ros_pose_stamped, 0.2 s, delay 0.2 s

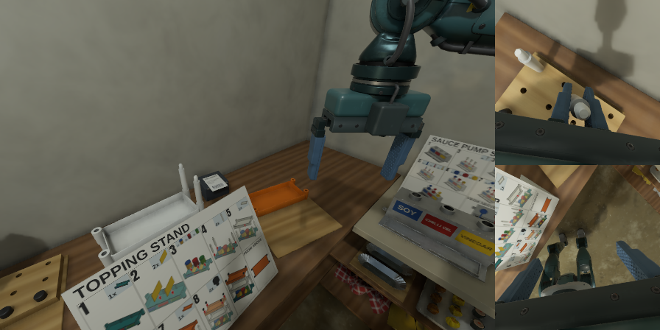R 383 -163 1264, 0 0 -100, 0 -100 0, 110. L 421 715 950, 25 41 -88, 85 -53 -1, 18. Base. Camera 119 1 1432, 86 1 -51, 1 -100 0
right_pose: {position: {x: 0.3829, y: -0.1626, z: 1.2640}, orientation: {x: -1.000, y: 0.000, z: 0.000, w: 0.000}}
right_gripper: {position: 0.1100}
left_pose: {position: {x: 0.4212, y: 0.7152, z: 0.9495}, orientation: {x: -0.848, y: -0.467, z: -0.215, w: 0.125}}
left_gripper: {position: 0.0182}
base: {forward: 0.0000, left: 0.0000, turn_left: 0.000}

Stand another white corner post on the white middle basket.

right_pose: {position: {x: 0.3828, y: -0.1626, z: 1.2640}, orientation: {x: -1.000, y: 0.000, z: 0.000, w: 0.000}}
left_pose: {position: {x: 0.4431, y: 0.6260, z: 0.9943}, orientation: {x: -0.868, y: -0.428, z: -0.223, w: 0.116}}
left_gripper: {position: 0.0000}
base: {forward: 0.0002, left: -0.0002, turn_left: 0.000}
